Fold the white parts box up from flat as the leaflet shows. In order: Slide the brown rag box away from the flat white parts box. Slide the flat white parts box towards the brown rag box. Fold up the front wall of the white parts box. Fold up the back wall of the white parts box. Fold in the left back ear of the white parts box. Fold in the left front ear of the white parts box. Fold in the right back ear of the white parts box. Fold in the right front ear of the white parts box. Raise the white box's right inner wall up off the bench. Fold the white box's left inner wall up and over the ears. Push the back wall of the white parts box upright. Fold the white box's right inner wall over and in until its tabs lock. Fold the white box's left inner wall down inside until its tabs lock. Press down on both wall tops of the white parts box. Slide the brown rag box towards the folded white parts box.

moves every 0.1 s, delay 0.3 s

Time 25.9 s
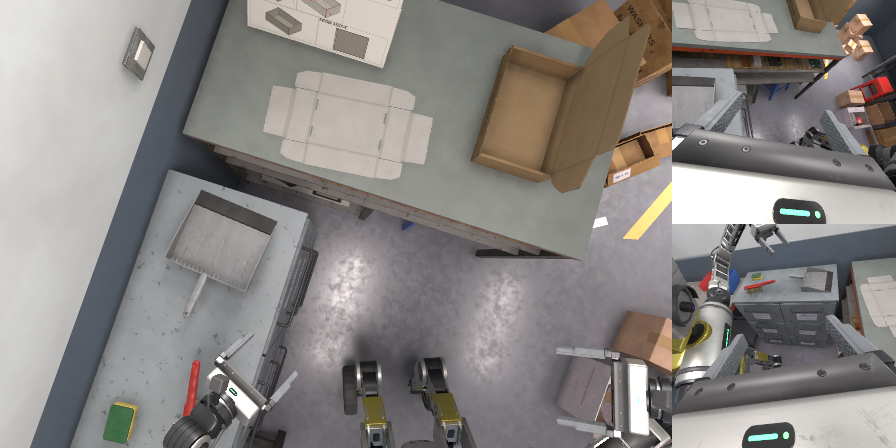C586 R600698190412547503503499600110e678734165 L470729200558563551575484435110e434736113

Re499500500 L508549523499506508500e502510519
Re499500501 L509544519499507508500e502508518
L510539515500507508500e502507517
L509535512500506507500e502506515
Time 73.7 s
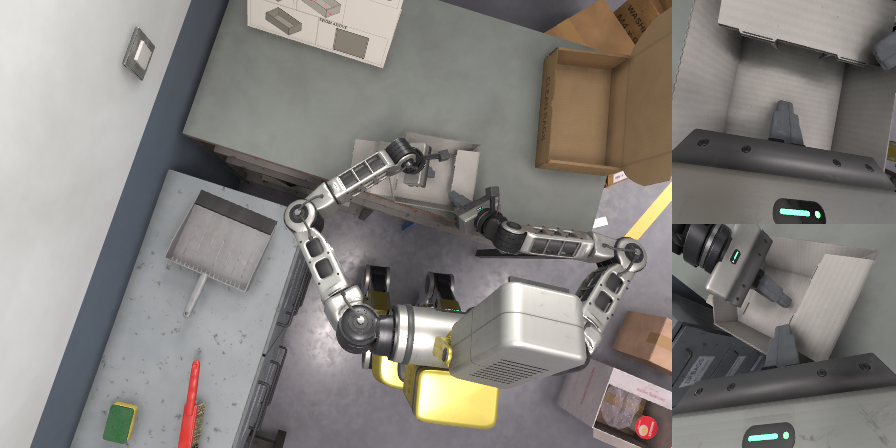C586 R581794289459572556588514546000e674763246 L573812305554584491482502402000e483770270

hold
hold
R500499500502496497500
R499496497504491494500
R498494494505487492500e502486503
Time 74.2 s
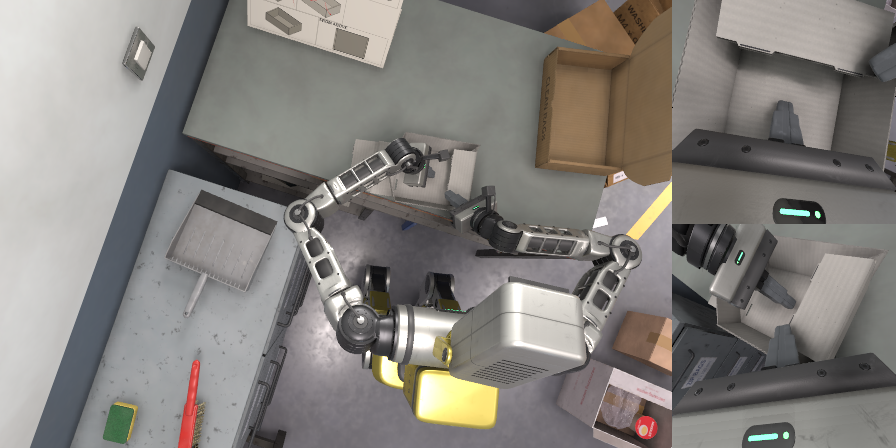C586 R579794289459572556588515545000e672764248 L573812305554584492482502402000e483770270

R499493493505485492500e505484501
R499493492505485491500e502486502
R498494492505485491500e502488502 L499516499
R498495492506485491500e501488502 L499507499
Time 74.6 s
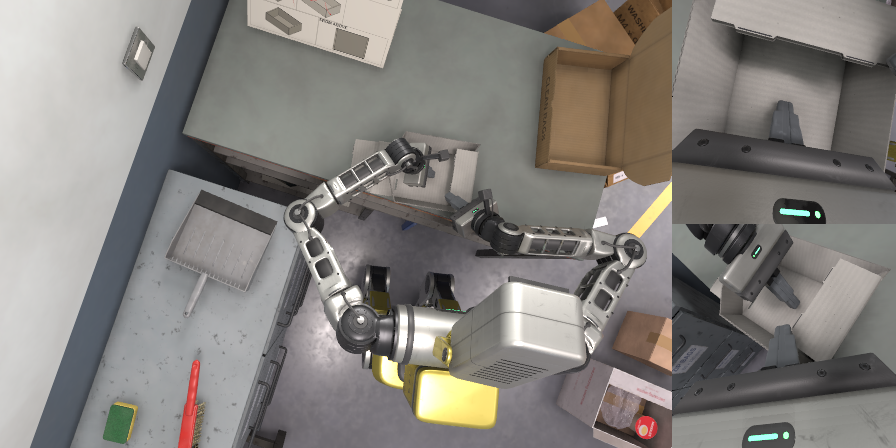C586 R578792287458572555581503558000e673761248 L573812305554584491482502402000e483769270

R499496491506485491500e502488501 L499494499499499502500
R498496490506486491500 L499478499499494501500
R497498489506486491514 L500464499500488500500
R498504490506485491500 L498461500501484500500
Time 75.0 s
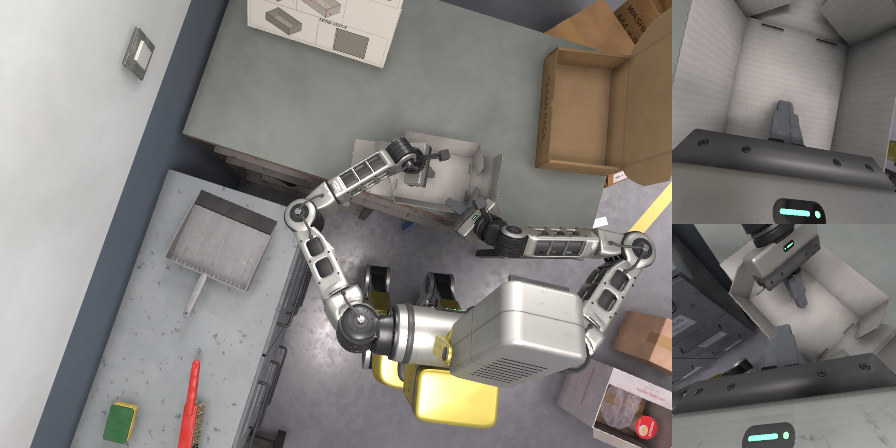C586 R578789283455573551565487575000e674755249 L573812305553584491482501402000e483769270

R499509493506485491528 L495463501501482500510e487480500
R499511494506485492500 L485470503501482499507
R498511495506485492512 L474479504500482499508
R498513497506486491500 L466490506500482499500
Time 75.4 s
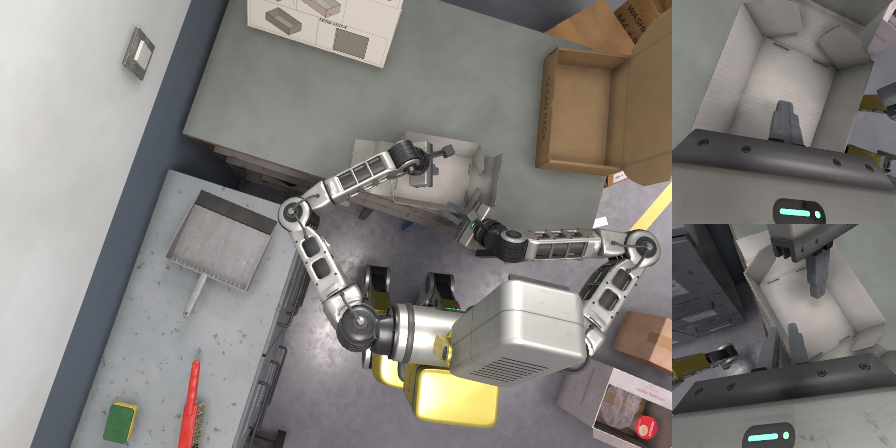C586 R577789278454575548544472585027e674751250 L572797305553585501501501400000e480764271

R499515499505488492494 L463498507501482499505
R501520504503493495500 L462503507500483500500
R502525508501497499480e501509497 L463503506500483500506
R502525510 L463503507501482499500
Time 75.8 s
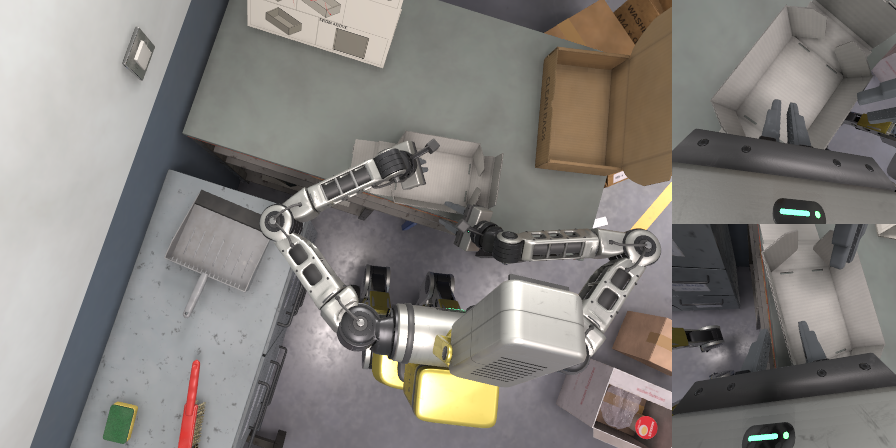C586 R576795277454576545521460589040e674751250 L560789307552584517529502404016e470758266

R502520509500500500460 L462503507501482499506
R501512505 L462503507500482500500
L463504506500482500506
L463506507501482500500
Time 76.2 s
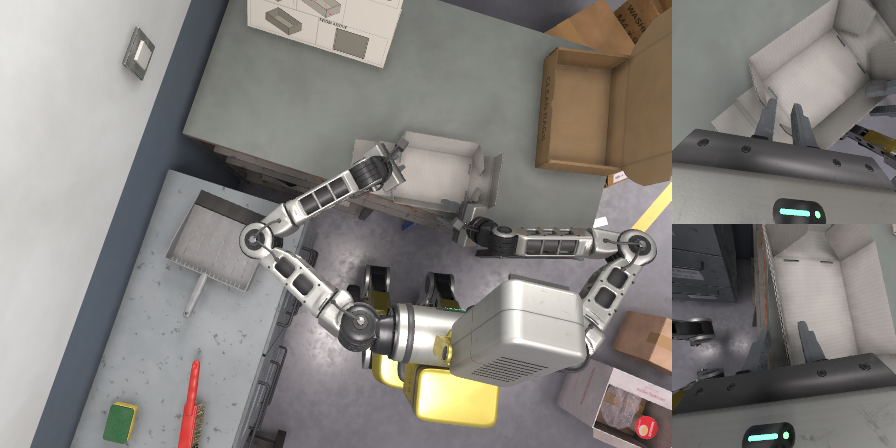C586 R577804280454577544515458589023e674754249 L544790310546583531553502415028e459756256

L463508507501482499506
R501504501 L464510506501483499500
R501505501 L464513505500483500506
L466516505500482500500
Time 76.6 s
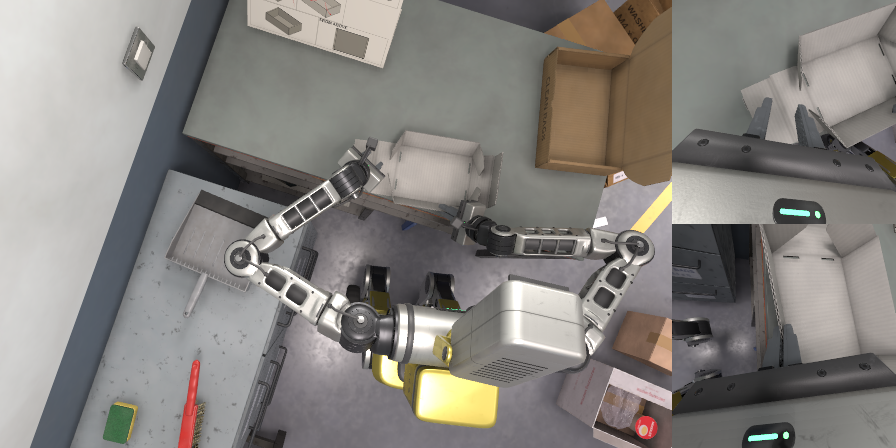C586 R577805281454576545515457589002e674756249 L527792312536582543574503433040e451754246

L467519506501482500505
L470523505501482500500
L475526504500482499504
L486526502500485499500
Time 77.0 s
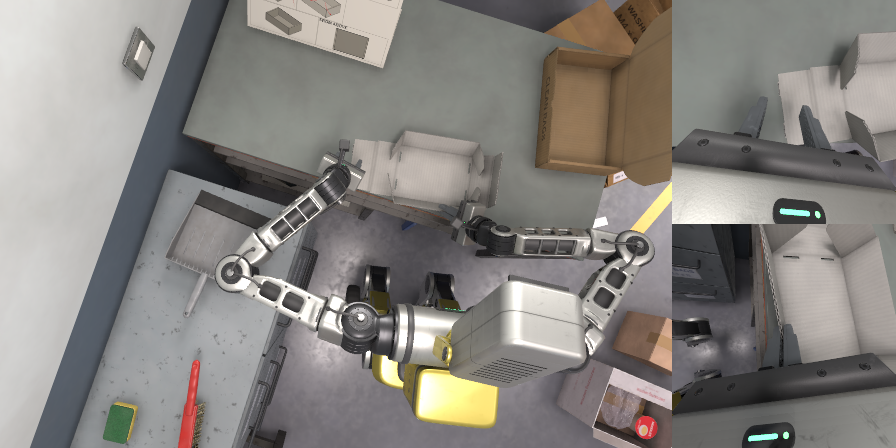C586 R577805281454576545515457589002e674756249 L512798315524582552589502455051e446752237

L495525501501488500500
L500517500501493500500
L501509500500497500500
hold
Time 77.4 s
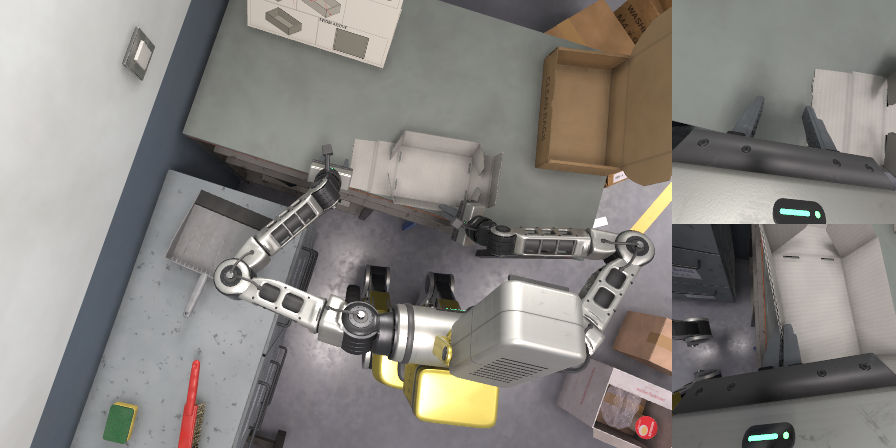C586 R577806281454576545515457589002e674756249 L503809316512581557598502478055e445753234

hold
hold
hold
hold
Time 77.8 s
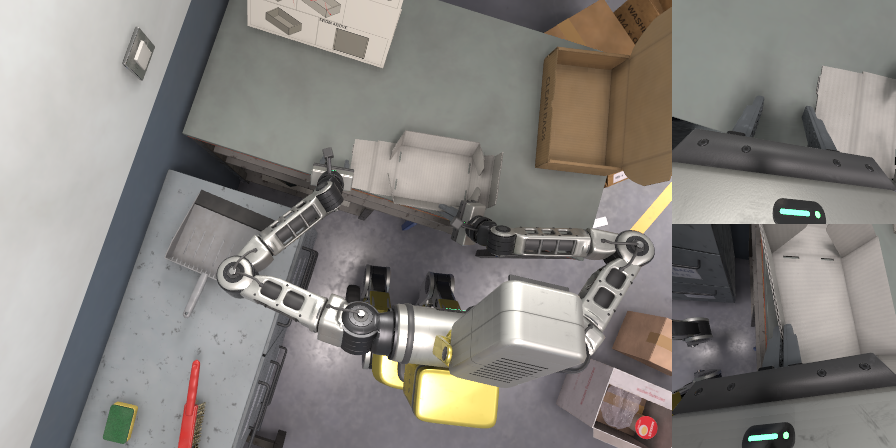C586 R577806281454576545515457589002e674756249 L503812316509581558598502483055e446755235

L500500500
hold
L500500500
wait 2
R501502501499501502500 L503500500
R502499501500501504500 L507500500
R499498501500500504500 L512500499e504502508
R496500501 L514499498
R494503501499500499500 L510499498
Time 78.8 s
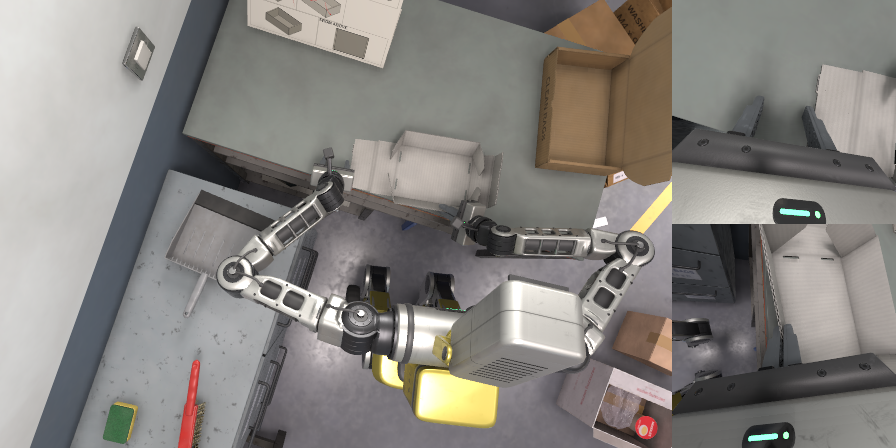C586 R577805281453576545516457589002e674756249 L504812315509581558598502483055e446755235

R493505501499499498500 L510499497
R495505501 L510494497
R497505501 L511490497
R498505501 L512487496
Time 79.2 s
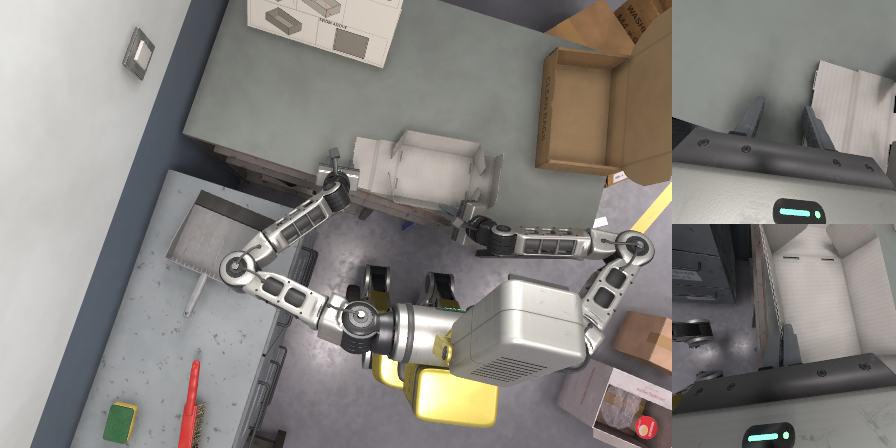C586 R577805281453576545517458589002e674756249 L506811316507581559599503484052e447756238

R500505501 L513486496
L512485496
R501505501499500499500 L511484497499501499500
L511484497
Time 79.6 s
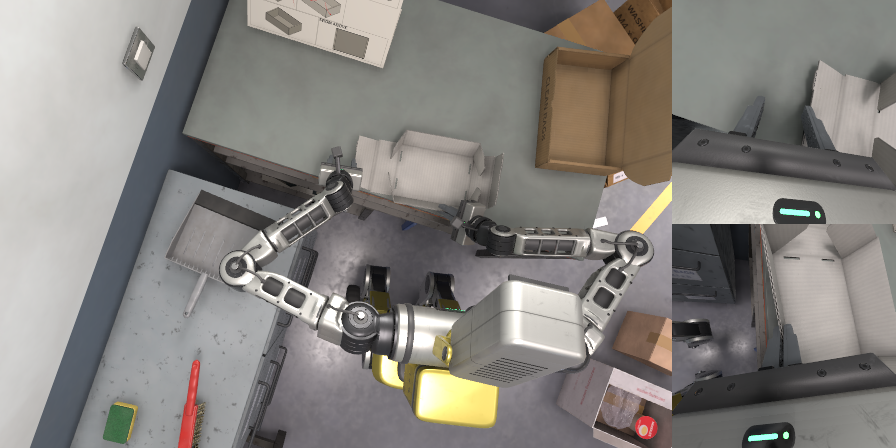C586 R577805281453576545516457589002e674756249 L508806315507580559599503484053e448756239

L512484497
L514484497
L516484497
L517485497
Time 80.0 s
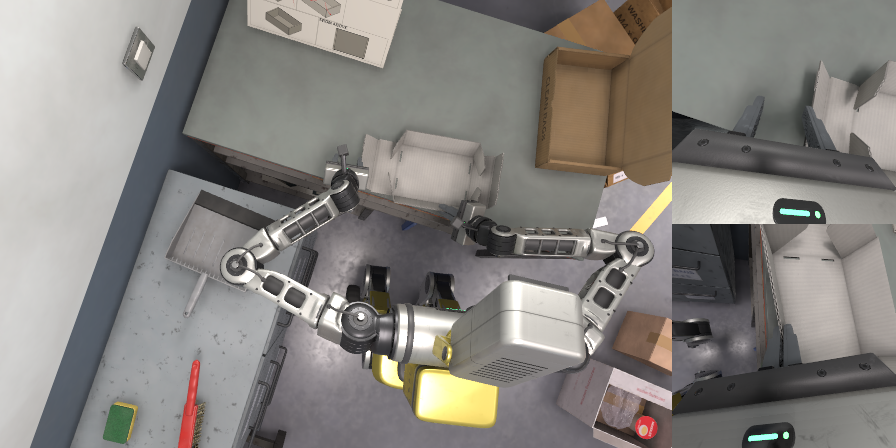C586 R577805281453576545516457589002e674756249 L512799314508581559599503484054e448755241

L517486497
L518488497
L519490498
L520492502
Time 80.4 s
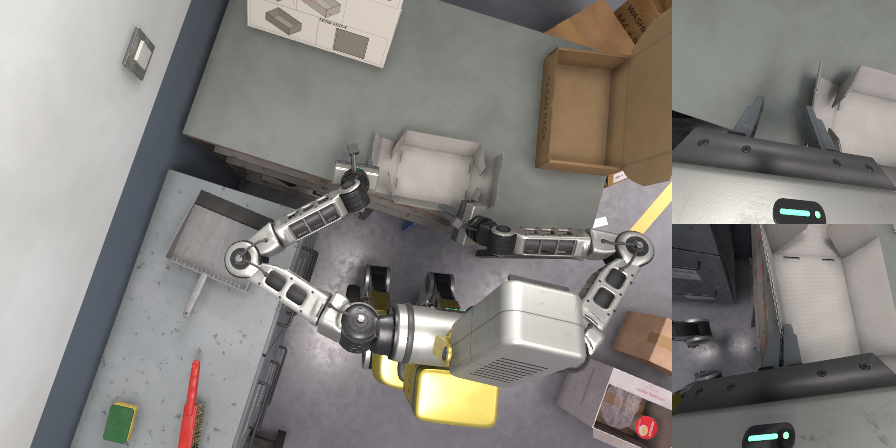C586 R577805281453576545516457589002e674756249 L518792313508581558599502483054e451755245

L521495507
L521497511
R500505500498499500500 L521499512e517500519
R501505502493499500500 L520500510e517500517
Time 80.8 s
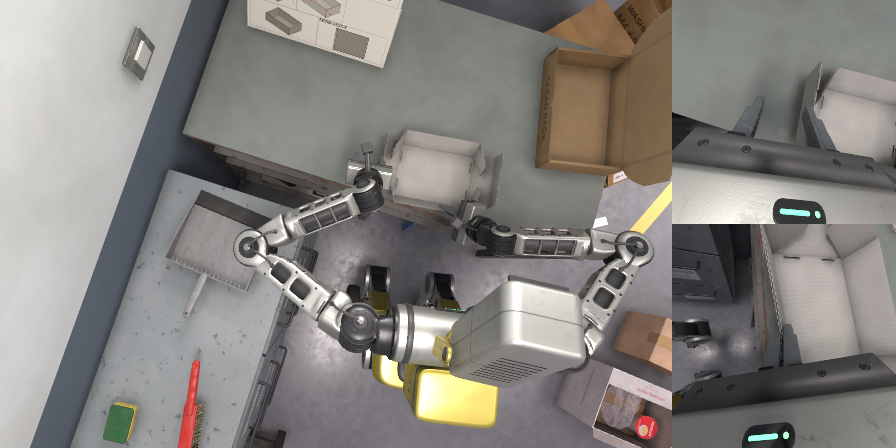C586 R577806281454576546516457589002e674757249 L526787313508581558599502483054e456756252

R502504503487499502500 L519501506
R503504504483499502500 L517502502
R502504505483499502500 L516502500
R502505505483499502500 L514504499
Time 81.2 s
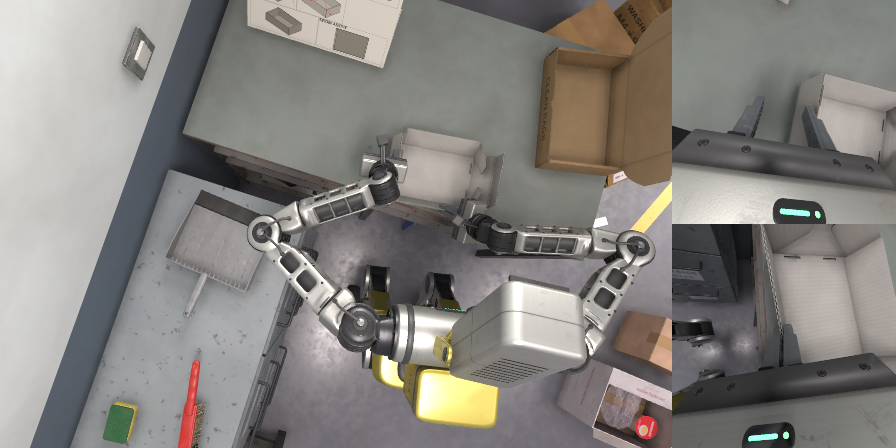C586 R577805282453578541517462591002e674756249 L535786317508581558599502483054e463757260

R502505504483499502500e495494505 L512506499
R501505504484499502500e495497505 L511507499
R501505503486500501500e494501505 L511509499
R501506501492499500500e497500503 L510511499
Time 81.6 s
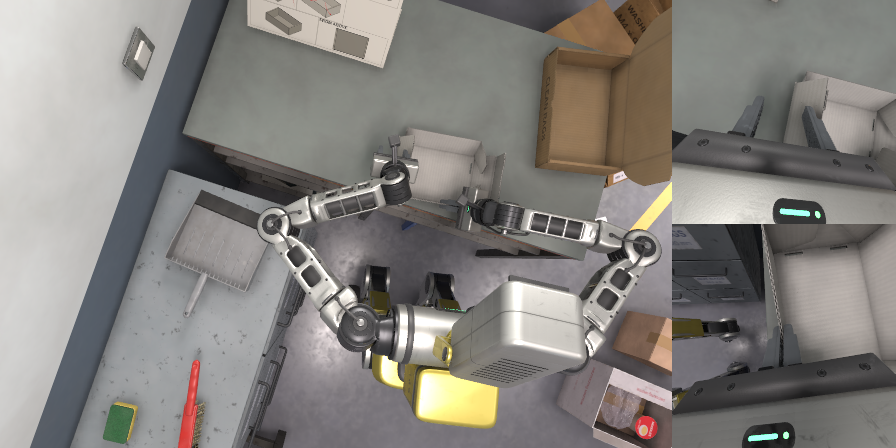C586 R578805284449583521517486597002e674751250 L542787316509581559599502483054e469759265

R500506500497499499500e498500502 L508512499
L506512499
L506513499
L503511500
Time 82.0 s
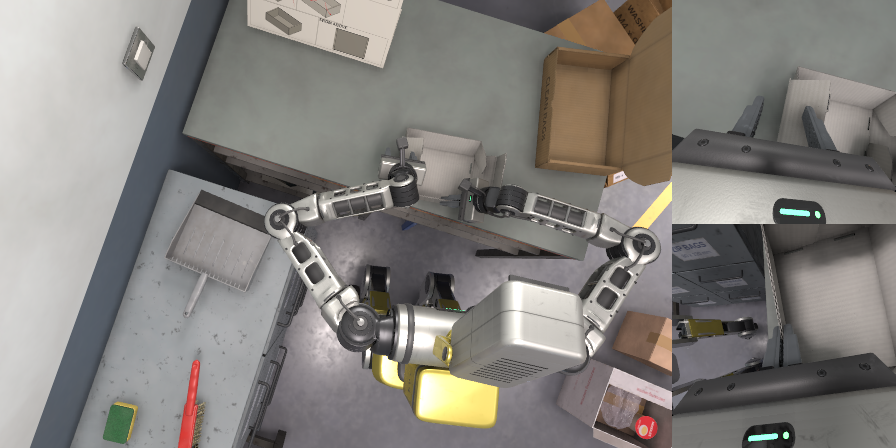C586 R578805285447584509518501598002e673750251 L546789316509580559599502483055e473761267

hold
hold
R501505500499500499528
R502502501500502499530
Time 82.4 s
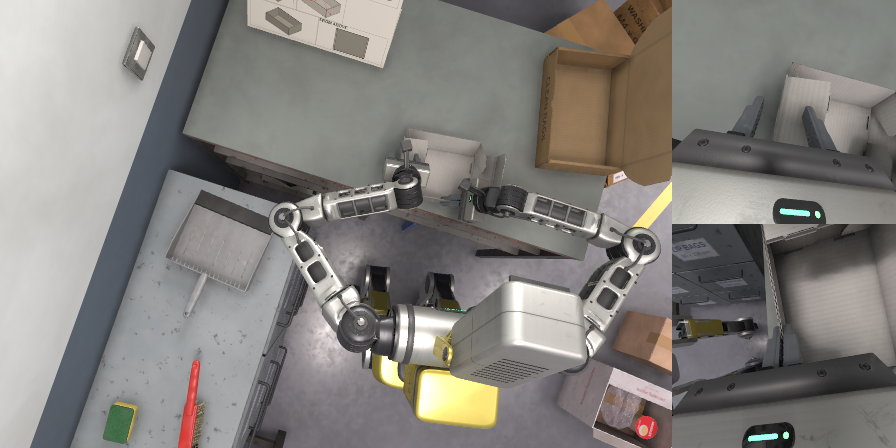C586 R578805285447584509518501598002e673750251 L549792315510580559598501483055e475762268

R501491502
R501478502501500499504
R502471509
R504470520500500500504
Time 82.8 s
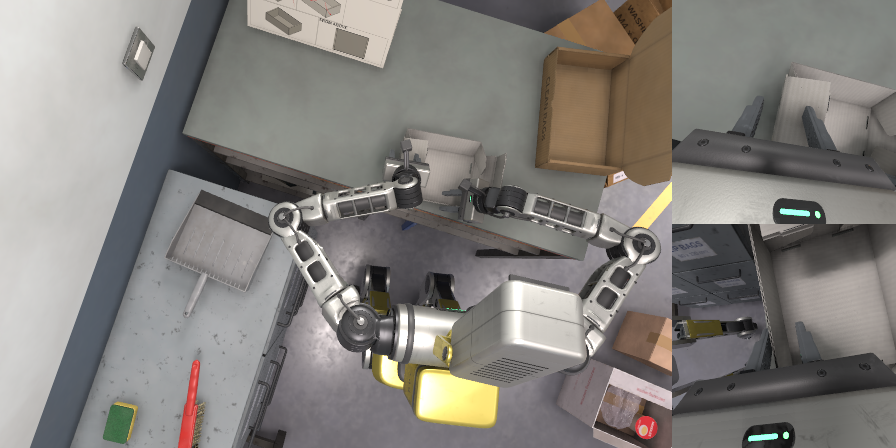C586 R579805285447584510520500598032e673750251 L549792315510580559598501483055e475763268

R506480534
R508494544499500500504
R510500549
R510501550500500500504
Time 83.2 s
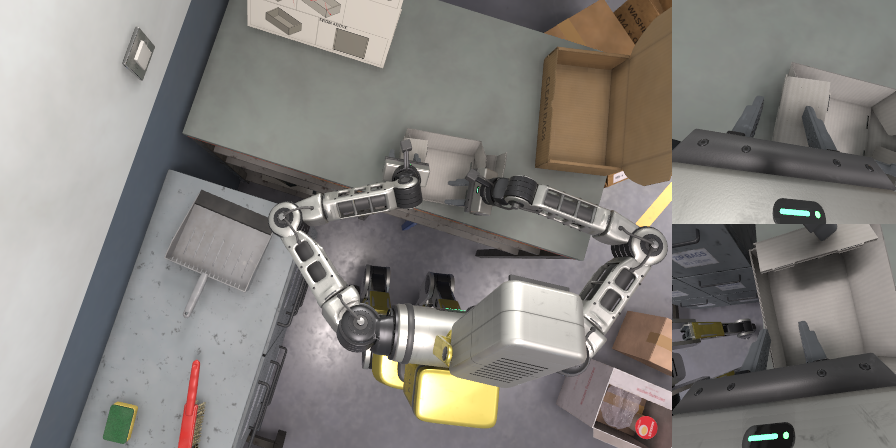C586 R580793291448585511520499598040e673745252 L549792315510580559598501483055e475763268

R510501550
R510503549501500500497
R508513540
R506523529500501500495
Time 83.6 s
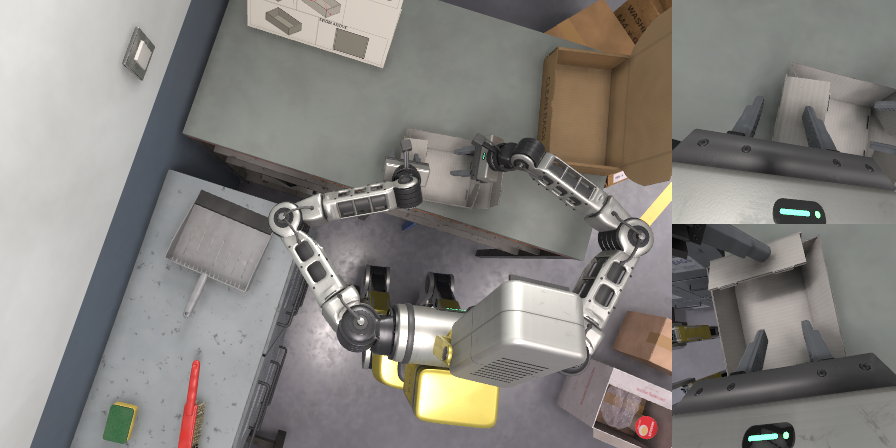C586 R584792312448585510519501598048e666746257 L549792315510580559598501483055e475763268

R503527516
R501525504501500499492
R499516495501500499500
R499506490500500500488
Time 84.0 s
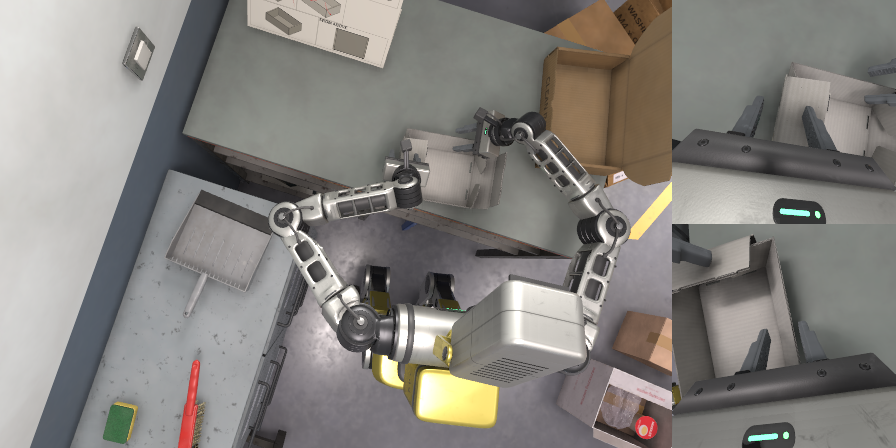C586 R587799328447585510519501598040e656750262 L549792315510580559598501483055e475763268

R498501490
R498501491500500500479
R498501493
hold
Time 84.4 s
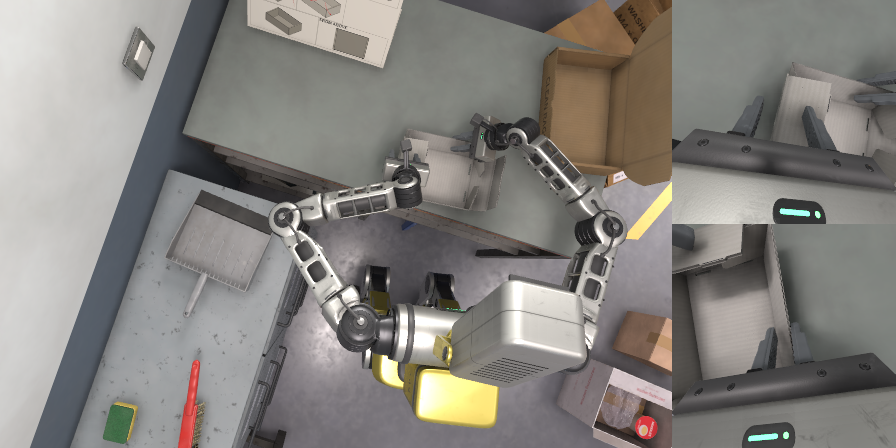C586 R587804325448585510519500598021e657753261 L549792315509581559598501483055e475763268

R500504498501500499500
R500506498
hold
hold
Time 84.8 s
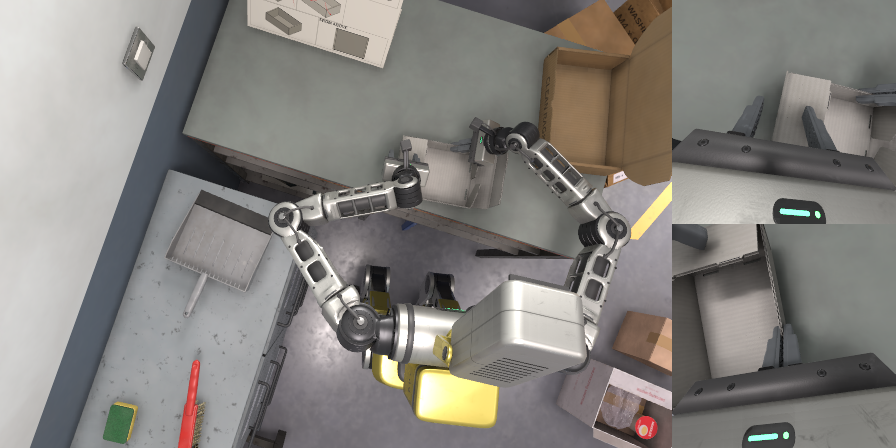C586 R586804323448584511519499598002e659753260 L549793315509581558598502483055e475763268

L504505503499501500506
L509508504499502500508
L510510505500501502500
L508513504501501503497
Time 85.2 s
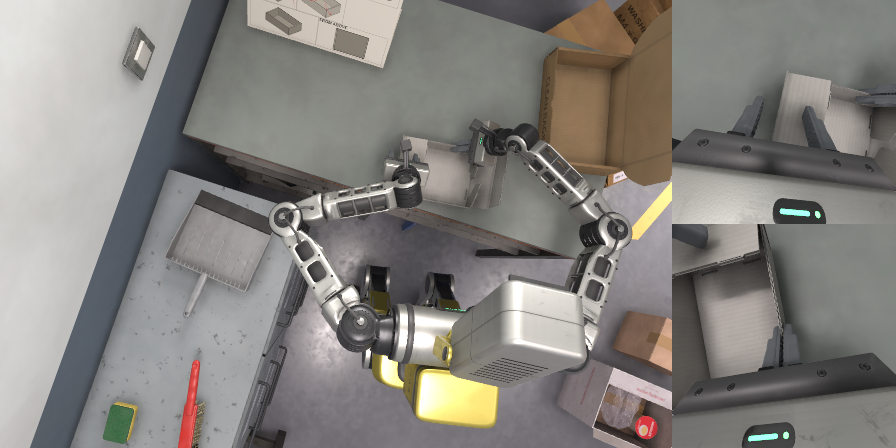C586 R586804323448584512520498598002e659753260 L549793315509581558598502483055e475763268

L505516502501501505500
L502519501501500508495
L500520501501500509500
L497519501501500509491
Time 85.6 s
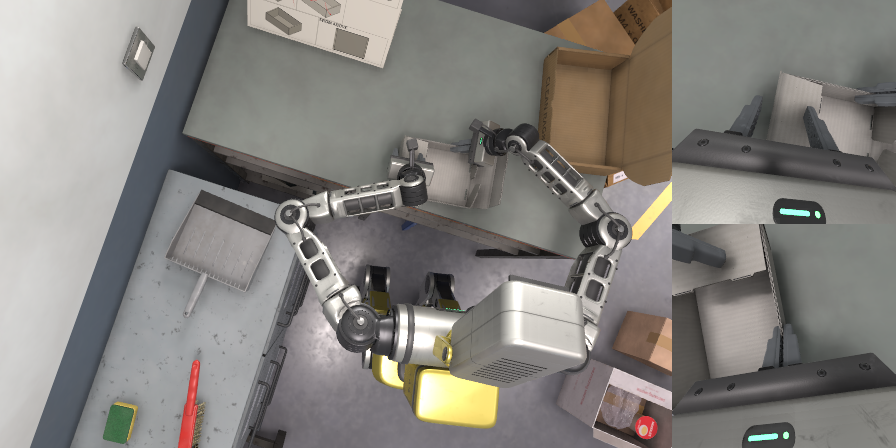C586 R586804323448584512520498598002e659753260 L552796317508581559598504481059e478764269

L496520501501500508500
L493522501500499507491
R500506499499500500500 L493522501498499505500
L494521500497499504460
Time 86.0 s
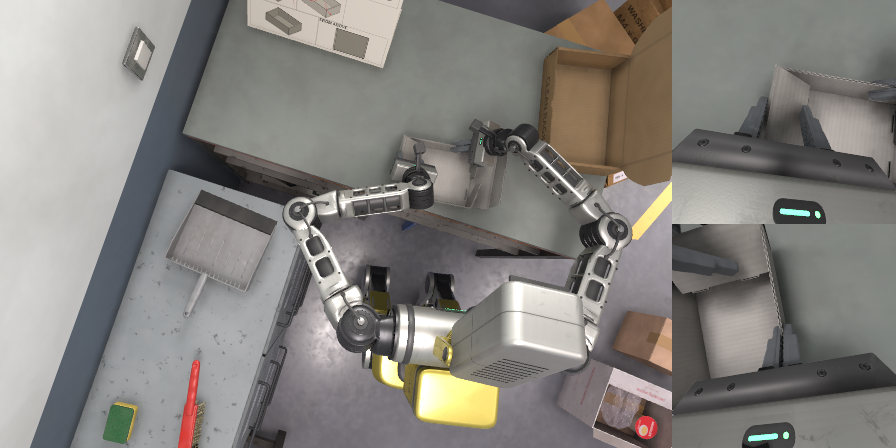C586 R586804323448584513520498598002e659753260 L553801317500579562597516480046e482766271

L494520500496499503460
L493520500
L493520500496499503500
L493519500496499501500
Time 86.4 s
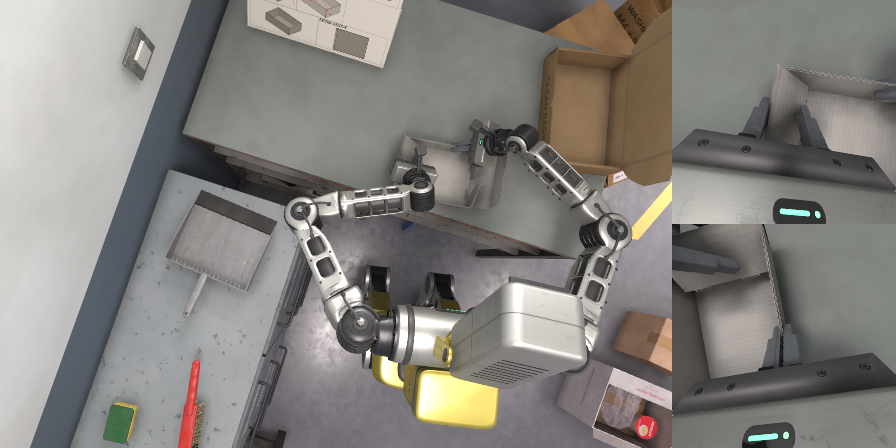C586 R586804323448584513520497598002e659753260 L553802317498577563597517481040e483767271

L492519501495499497500
L491519501494499494500
L491519501494499493500
L491520501494499493500
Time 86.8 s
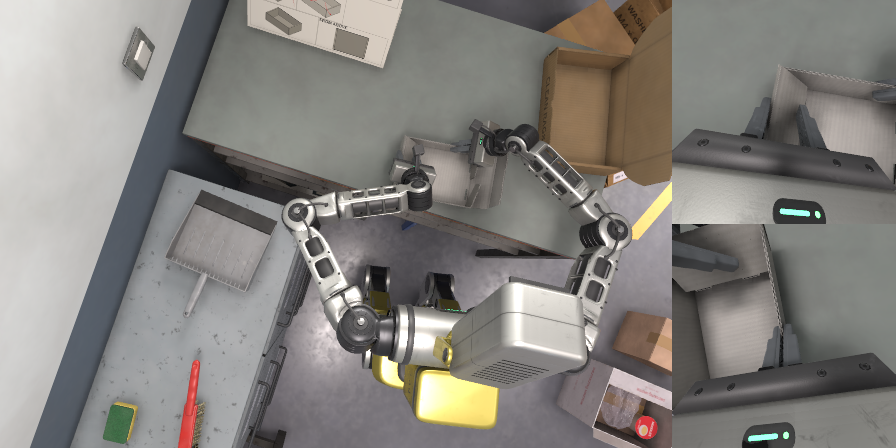C586 R586804323448584513520497598002e659753260 L553802317501578563597514481036e482767270

L492521501495499497500
L493521500496499501500
hold
hold
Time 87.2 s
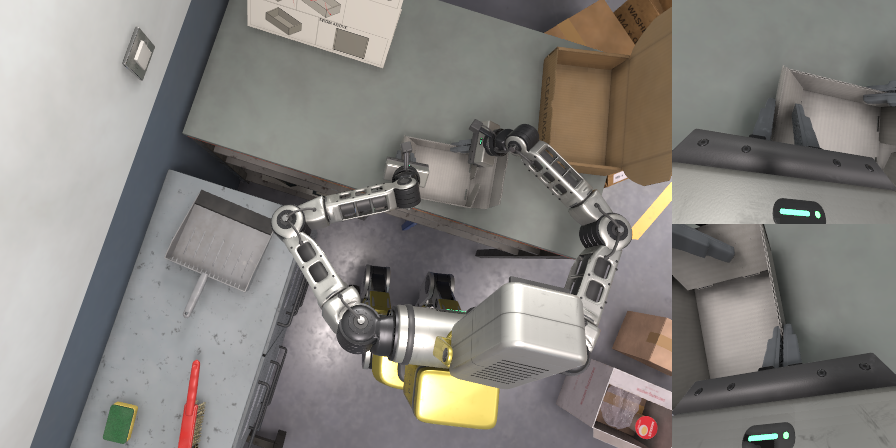C586 R586804323448584513520497598002e659753260 L552801317514579560598499480024e475767266

hold
hold
hold
L495521500
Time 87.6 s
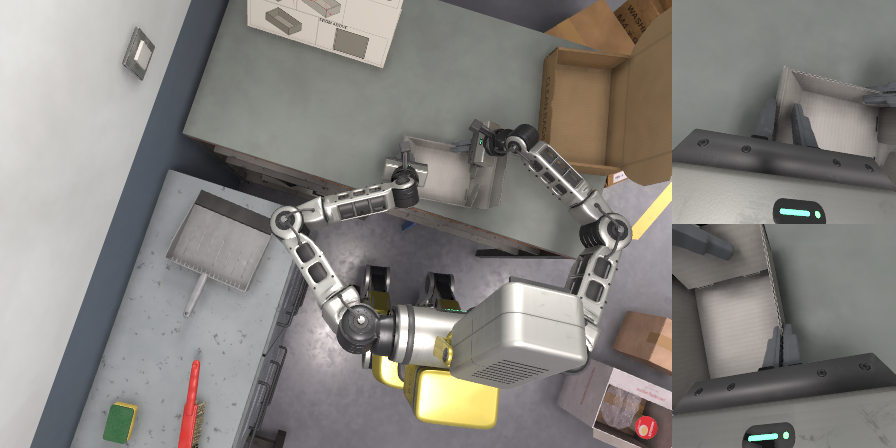C586 R586804323448584513520497598002e659753260 L551801317514579560598498480022e475767266

hold
R500506499
hold
hold
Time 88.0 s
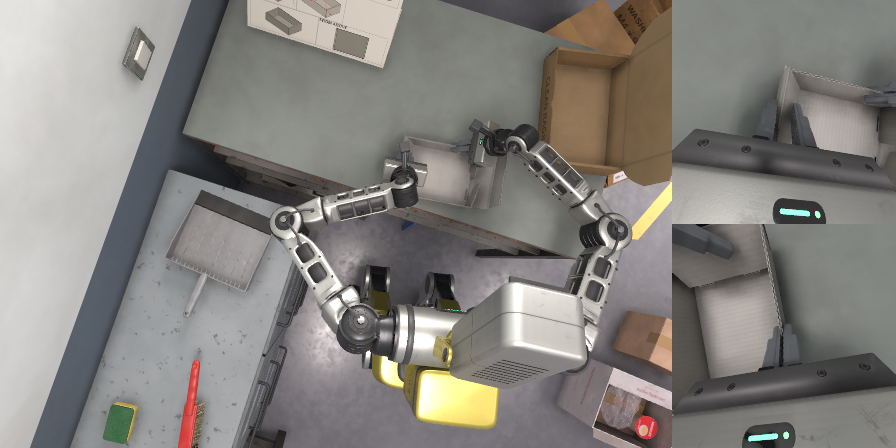C586 R586804323448584513520497598002e659753260 L551802318514579560598498480020e474767266

hold
hold
hold
hold
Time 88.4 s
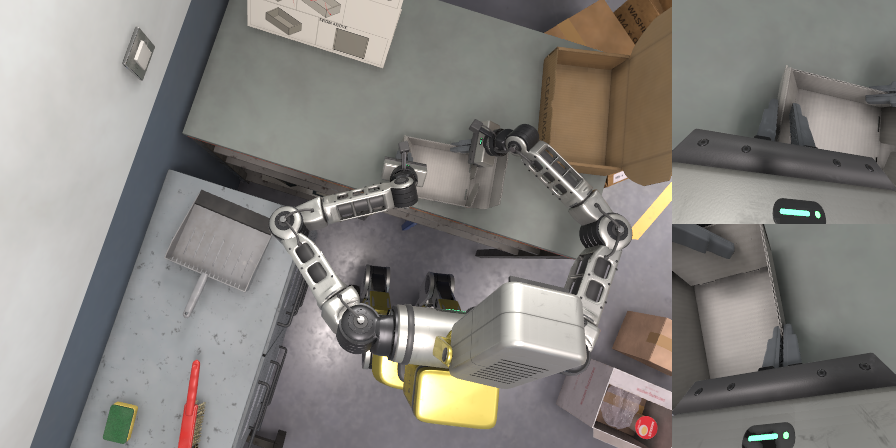C586 R586804323448584513520497598002e659753260 L551802318514579560598498480018e474767266

hold
hold
hold
hold
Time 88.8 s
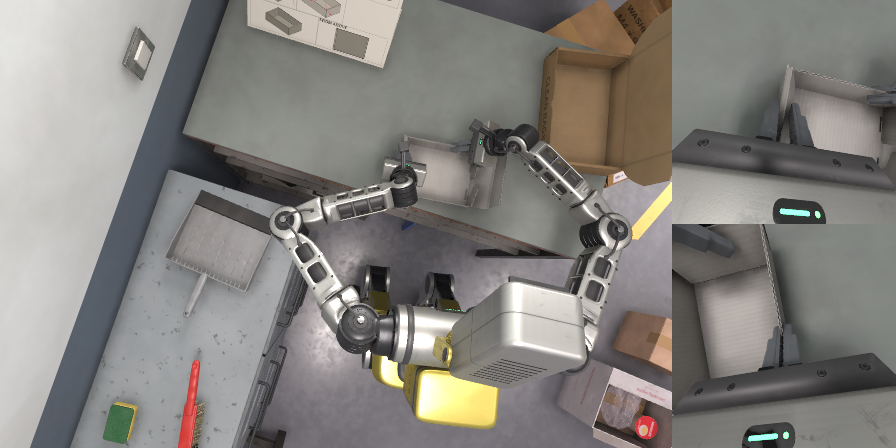C586 R586804323448584513520497598002e659753260 L551802318513579560598499480015e474767266

hold
hold
hold
hold
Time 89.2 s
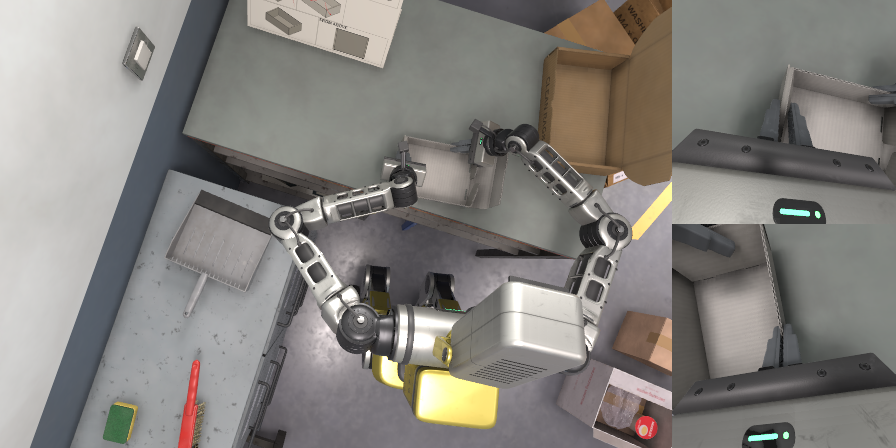C586 R586804323448584513520497598002e659753260 L550803318513579560598499480011e474767266

hold
L500520499497500501509
L501526499
L501530499497500501509
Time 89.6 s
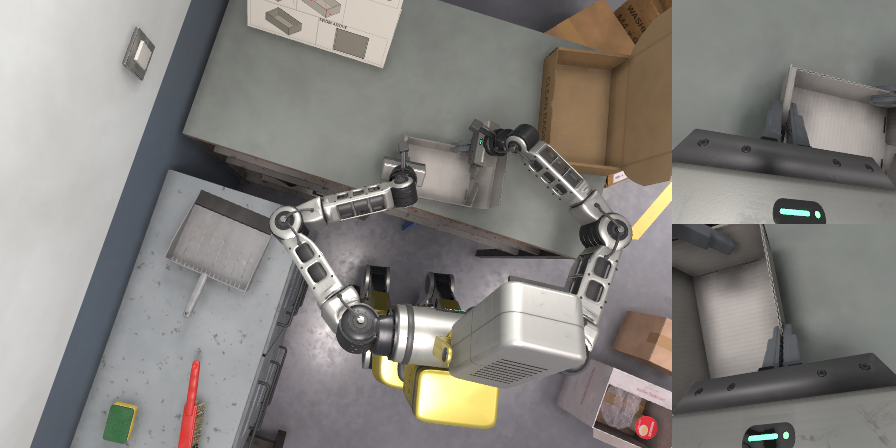C586 R586804323448584513520497598002e659753260 L550803318512579560598500480008e474767266

L501523499
L501520499499500500509
L501522500
L501523501
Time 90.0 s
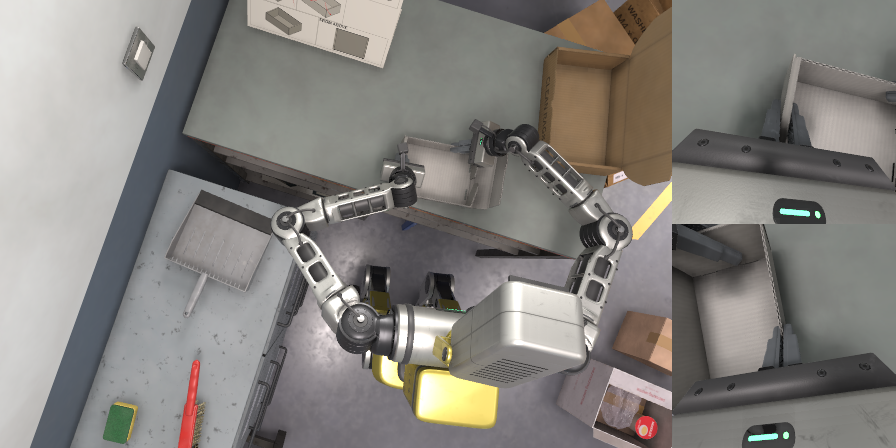C586 R586804323448584513520498598002e659753260 L550808317511581558598500481011e475769265

L500524501
L500525501
L500525502
hold
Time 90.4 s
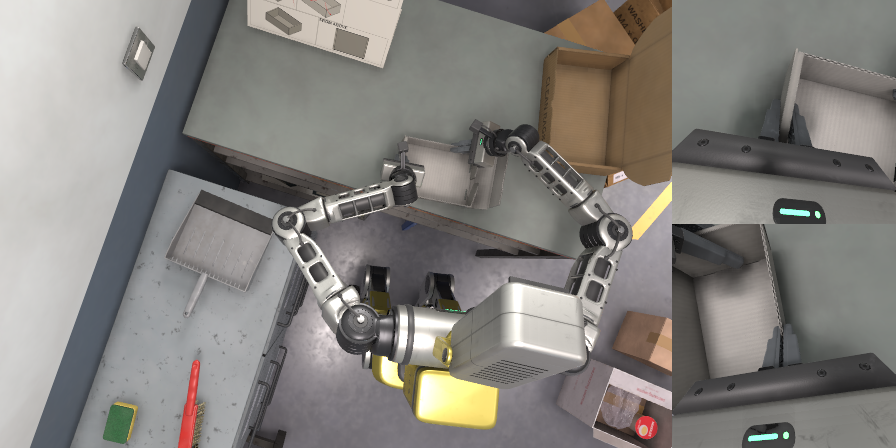C586 R586804323448584513520498598002e659753260 L550810317511583555598500481012e476770265

hold
L500518502504501499490
L500512502503501499500
L502506502503502499495
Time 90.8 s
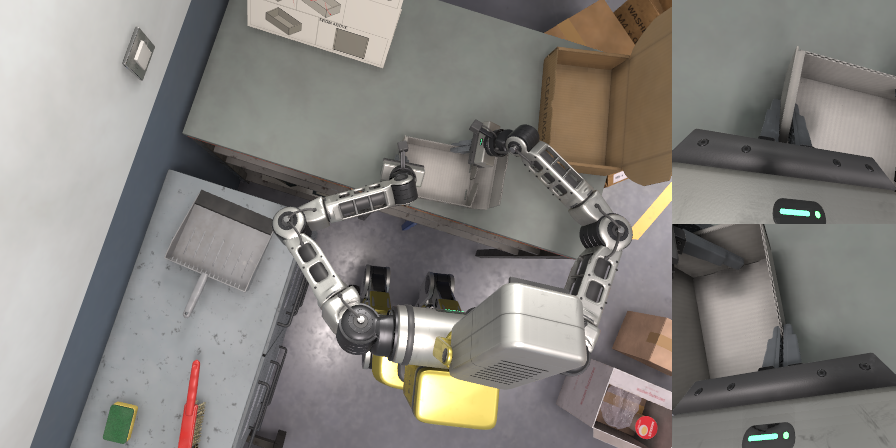C586 R586804323448584513520497598002e659753260 L550810317511584554598500481012e476770265

L502502502502502500500e498497500
L502501502
hold
hold
